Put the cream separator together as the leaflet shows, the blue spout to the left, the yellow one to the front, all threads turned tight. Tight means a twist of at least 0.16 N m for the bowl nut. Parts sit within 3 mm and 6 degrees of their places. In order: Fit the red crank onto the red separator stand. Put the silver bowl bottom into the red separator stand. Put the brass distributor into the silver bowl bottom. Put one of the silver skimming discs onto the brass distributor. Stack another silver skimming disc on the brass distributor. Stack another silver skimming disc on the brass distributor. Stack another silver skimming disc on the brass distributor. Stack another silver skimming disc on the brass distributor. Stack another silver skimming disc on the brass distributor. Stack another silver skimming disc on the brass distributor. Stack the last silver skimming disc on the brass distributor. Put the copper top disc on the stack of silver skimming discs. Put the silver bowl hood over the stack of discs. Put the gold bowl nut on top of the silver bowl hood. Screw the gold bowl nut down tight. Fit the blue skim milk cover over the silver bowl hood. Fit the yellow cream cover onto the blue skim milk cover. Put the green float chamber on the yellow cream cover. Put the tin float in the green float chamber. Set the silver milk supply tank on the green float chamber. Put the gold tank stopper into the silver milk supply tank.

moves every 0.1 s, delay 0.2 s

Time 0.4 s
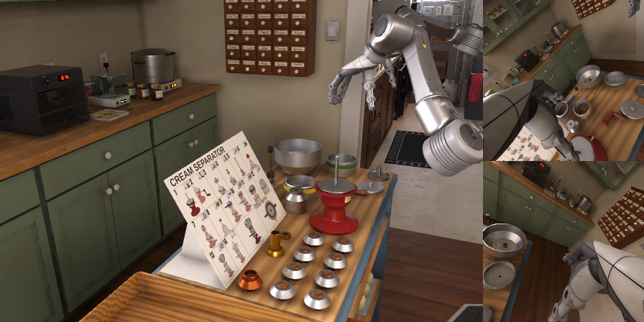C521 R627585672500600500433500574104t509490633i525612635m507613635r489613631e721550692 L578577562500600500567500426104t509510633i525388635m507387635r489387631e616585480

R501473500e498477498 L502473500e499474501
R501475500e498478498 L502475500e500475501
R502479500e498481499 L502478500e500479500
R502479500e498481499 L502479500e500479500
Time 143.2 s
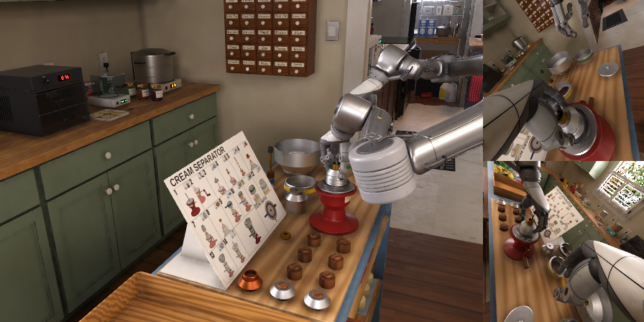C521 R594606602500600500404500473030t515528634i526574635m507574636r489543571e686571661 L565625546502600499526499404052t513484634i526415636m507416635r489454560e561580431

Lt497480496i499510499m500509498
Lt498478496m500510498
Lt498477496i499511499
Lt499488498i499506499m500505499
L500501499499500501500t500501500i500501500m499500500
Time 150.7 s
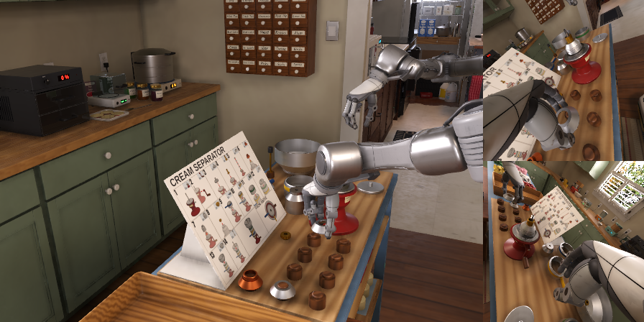C521 R594606602500600500404500473030t515528634i526574635m507574636r489543571e686571661 L546634487505600497526496403052t513483634i526415636m506415635r489453560e585552388

L512474545499500498500t501478496
L512475545499500498500t501478496
L512475545499500498500t501478496
L512475545499500498500t500478496
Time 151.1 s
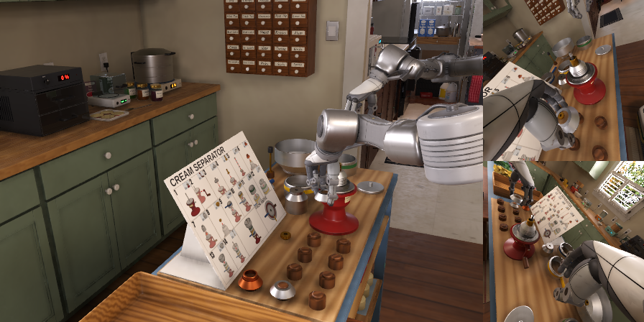C521 R594606602500600500404500473030t515528634i526574635m507574636r489543571e686571661 L550623506508600495526493404052t513483634i526415636m506415635r489453560e575557398

L513476546498500498500t500478496
L513479547498500498500t500478496m500510498e471500561
L513483548499501498500t500478496
L512488546499501498500t500478496
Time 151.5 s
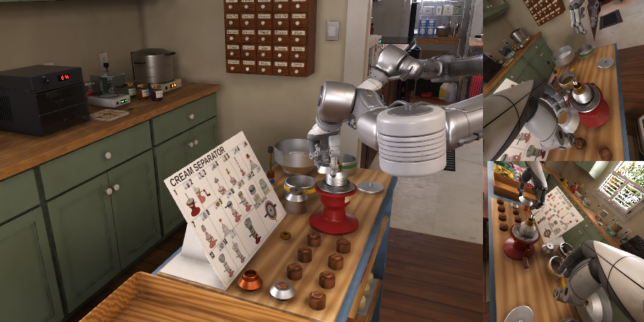C521 R594606602500600500404500473030t515528634i526574635m507574636r489543571e686571661 L555612526511599492526490404052t513483634i526415636m506415635r489453560e564560414

L511493539499500498500t500478496
L509497530t500478496
L505499515t500478496
Lt500478496
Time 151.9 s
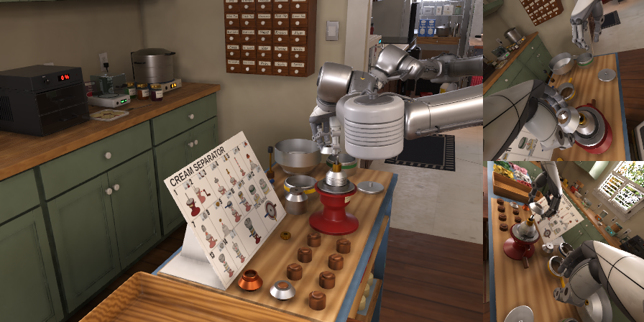C521 R594606602500600500404500473030t515528634i526574635m507574636r489543571e685571661 L559607546514598489525486404052t513483634i526415636m507415635r489453560e556560435

L500500498t500478496
Lt500478496
Lt500478496
Lt500478496
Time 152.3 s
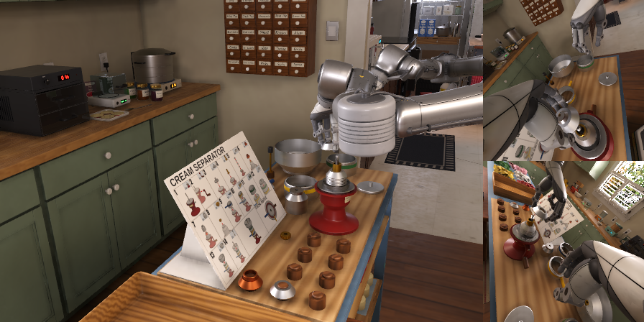C521 R594605602500600500404500473030t515528634i526574635m507574636r489543571e685571661 L560606550514598490525486404052t513483634i526415636m507415635r489453560e555561439

Lt500478496
Lt500478496
Lt500478496
Lt500478496
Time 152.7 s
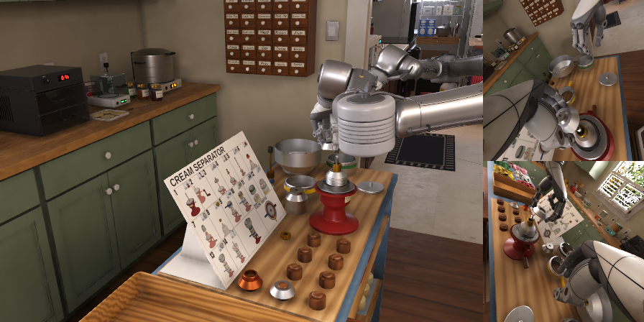C521 R594606602500600500404500473030t515528634i526574635m507574636r489543571e685571661 L560606550514598490525486404052t513483634i526415636m507415635r489453560e555561439

Lt500478496
Lt500478496
L504505495499500499500t500478496
L510512489497500497500t500478496
L511521486497500497500t500478496
L507528490497500497500t500478496
L503528495t500478496
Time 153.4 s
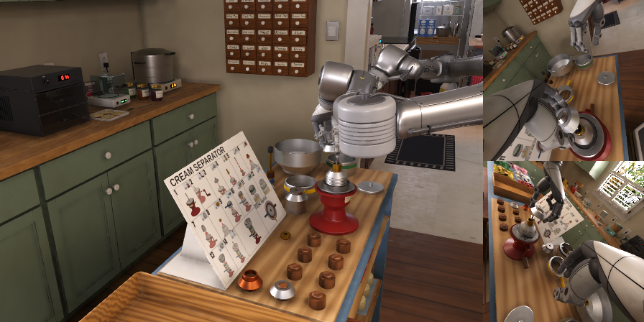C521 R594606602500600500404500473030t515528634i526574635m507574636r489543571e685571661 L562608549516598488525484404052t513483634i526415636m507415635r489453560e555561438

L501521498499500499500t499478496
L500513499t499478496
L501508499t499478496
L501505498t499478496
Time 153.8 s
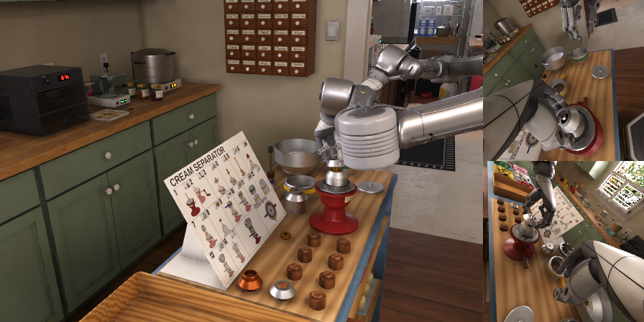C521 R594606602500600500404500473030t515528634i526574635m507574636r489543571e685571661 L564618546519597485524481405052t513483634i526415636m507415635r489453560e556567438

L502503496t499478496
L502501496t499478496m500510498
L503501496t499478496
L502501497501500501500t499478496
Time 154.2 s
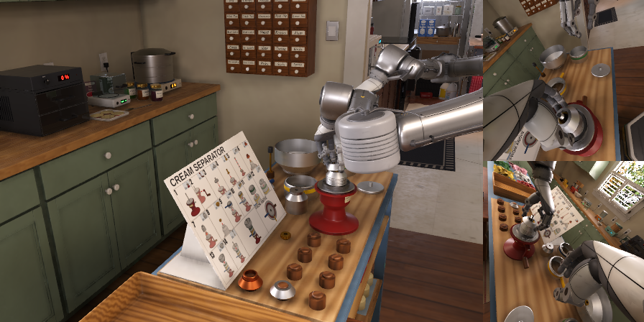C521 R594606602500600500404500473030t515528634i526574635m507574636r489543571e685571661 L564621546519597485524481405052t513483634i526415636m507415635r489453560e556568437

L501502497503500503500t499478496
L501503498505500506500t499478496
L501503498507500508500t499478496
L501503498506500507500t499478496
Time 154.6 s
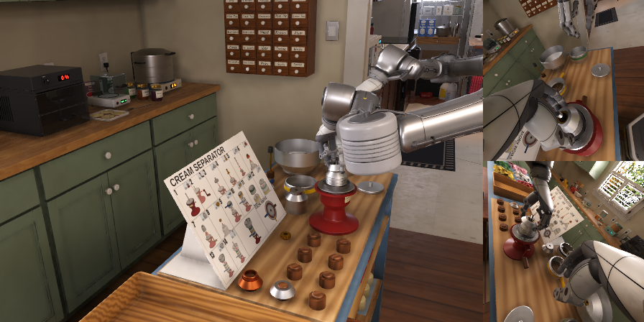C521 R594606602500600500404500473030t515528634i526574635m507574636r489543571e685571661 L565621545517598487525483405052t513483634i526415636m507415636r489453560e557569436

Lt499478496
Lt499478496
Lt499478496
Lt499478496
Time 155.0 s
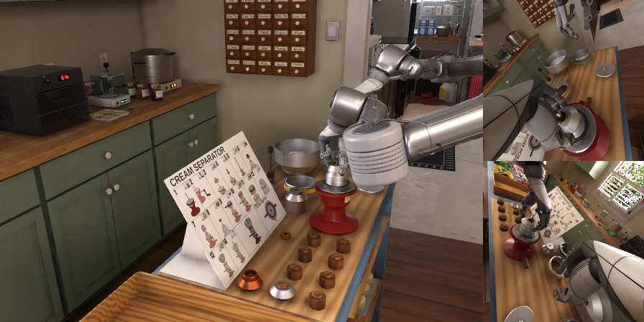C521 R594605602500600500404500473030t515528634i526574635m507574636r489543571e685571661 L565622546508599493526492404052t513483634i526415636m507415636r489453560e558573433

L500501498501500500500t499478496
L500505498504500503500t499478496
L500508499507500506500t499478496
L500509498506500506500t499478496
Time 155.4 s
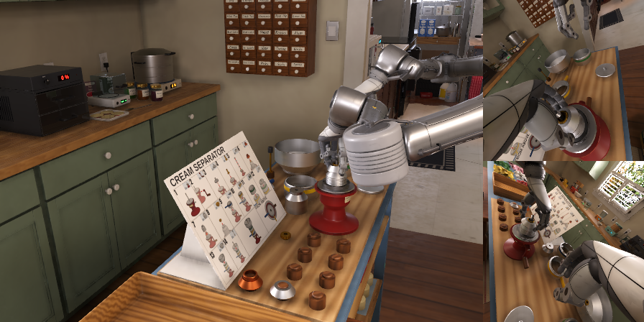C521 R594606602500600500404500473030t515528634i526574635m507574636r489543571e685571661 L565622546508599494526492404052t513483634i526415636m507415636r489453560e559573433

L500507498504500504500t499478496
L500504499502500502500t499478496
Lt499478496
Lt499478496
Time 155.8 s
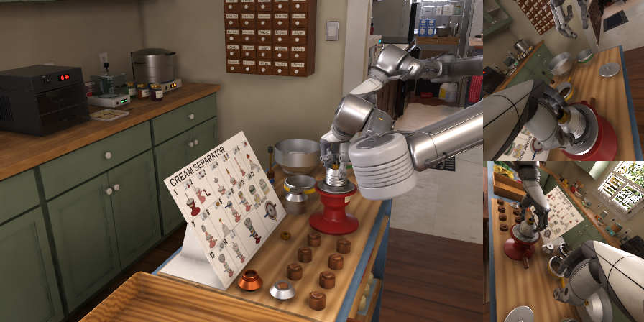C521 R594605602500600500404500473030t515528634i526574635m507574636r489543571e685571661 L564625546501600501526501403052t513483634i526415636m507415636r489453560e561578430

Lt499478496
L500501498t499484497i499509498m500507498
Lt500494500i500503500m500503500
L500502498t500501500i500499500m500499500
hold
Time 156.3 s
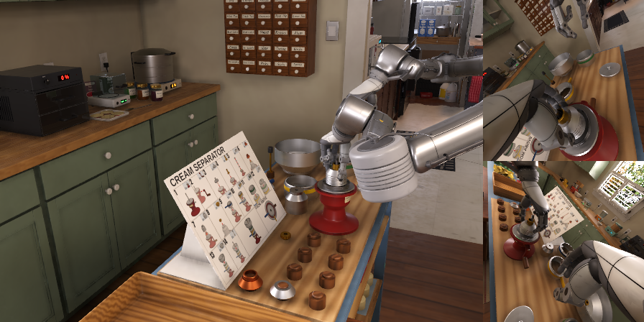C521 R594606602500600500404500473030t515528634i526574635m507574636r489543571e685571661 L564625546500600501526501403052t513483634i526415636m507415636r489453560e561579430

Li500499500m500499500
Lt500501500i500499500m500499500
L500498499t500502500i500497500m500497500
L500485499t499506500i500494500m500493500r500501503
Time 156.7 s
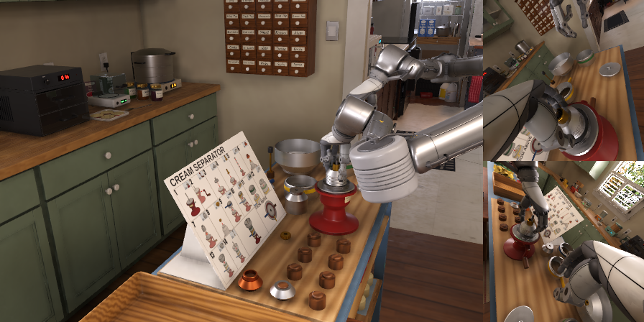C521 R594606602500600500404500473030t515528634i526574635m507574636r489543571e685571661 L564625546500600501526501403056t513485634i526413636m507414636r489453560e561579430

L499470497r500501506
L494461487m500496500
L488463475t500501500r500501506
L480481462r500502505e505472475
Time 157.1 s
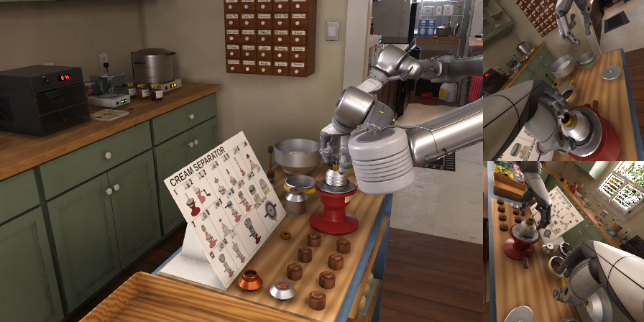C521 R594606602500600500404500473030t515528634i526574635m507574636r489543571e685571661 L563615545500600501526501403068t512491634i526407636m507407636r489454565e560571428

L474502454499500500500r500502504e511481467
L472517451e515490466
L473524452r500500501e516495469
L474527454e515496475
